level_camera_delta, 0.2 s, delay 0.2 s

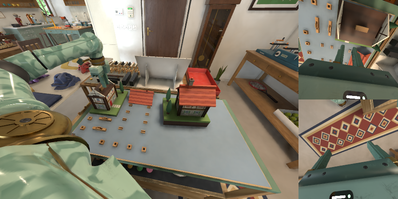R 476 293 -275, 1 100 0, 35 0 94, 110. L -256 322 495, 0 100 0, 15 0 99, 23. Base. Head 39 42. Camera 536, 0 67 74, 100 0 0

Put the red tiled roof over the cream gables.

R500500500 L581532539501502500506
